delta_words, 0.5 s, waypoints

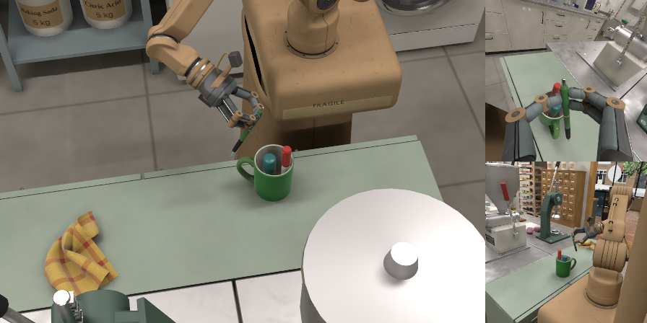R 18 1094 889, 77 39 -49, -38 -33 -86, 6, tips 0 -12 109, 10 8 109, -10 8 109. Camera 1295, -1 81 59, 100 1 0

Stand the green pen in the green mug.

R right 37 up 30 tipaway 5 cw 3 tipright 21 close 6t500507495i500497499m500497500
